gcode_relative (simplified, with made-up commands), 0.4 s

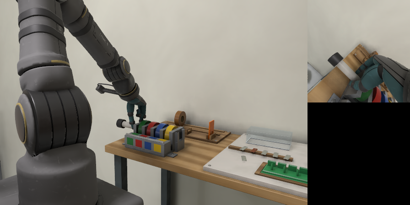R 467 188 45, 0 -1 -100, 100 7 0, 13, tips 13 20 104, 13 55 106, 6 37 53. Base. Camera -190 -418 301, 76 62 -20, 63 -77 0

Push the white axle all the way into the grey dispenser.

G91 G1 X-0.7 Y11.6 Z-0.3 A0.4 B0.2 C0.0 S28.5
M100 (thumb) -0.1 -6.7 0.0
M100 (index) 0.0 7.4 0.0
M100 (middle) 0.1 -1.8 7.5
